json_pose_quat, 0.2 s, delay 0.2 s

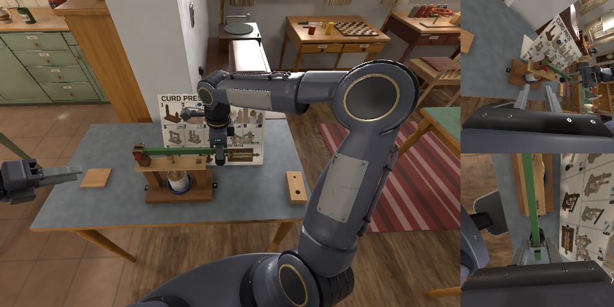R 454 -114 221, -1 0 -100, 96 -27 -1, 35. L 431 272 292, 40 -70 -59, -17 -69 71, 30. Base. Head -17 50. Camera 45 -22 711, 61 -19 -77, -30 -95 0
{"right": {"position": [0.454, -0.114, 0.221], "rotation": [0.002, -0.796, -0.605, 0.004], "gripper": 0.035}, "left": {"position": [0.431, 0.272, 0.292], "rotation": [0.395, 0.891, 0.002, 0.224], "gripper": 0.030}, "base": [0.000, 0.000, 0.000], "head": [-0.301, 0.878]}

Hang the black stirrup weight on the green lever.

{"right": {"position": [0.454, -0.115, 0.225], "gripper": 0.040}}
